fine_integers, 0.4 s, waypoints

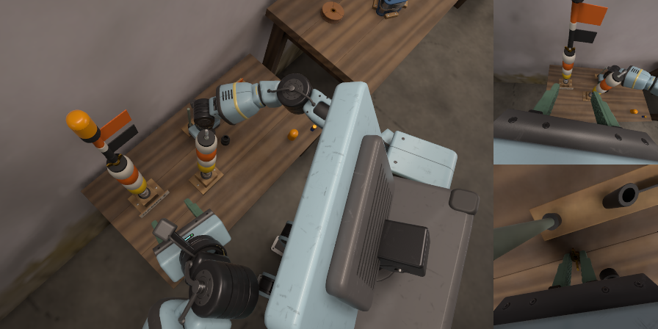R 619 -259 615, -1 -1 -100, -36 -93 1, 17. L 482 101 1126, 63 -31 -71, -44 -90 0, 60. Base. Camera 390 144 1698, 3 -33 -94, -89 -44 13
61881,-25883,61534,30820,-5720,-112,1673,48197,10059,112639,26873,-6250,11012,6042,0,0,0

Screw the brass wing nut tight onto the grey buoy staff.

58928,-25266,76436,30216,-8454,1,763,48224,10041,112634,26873,-6250,11014,6042,-7,10,-1
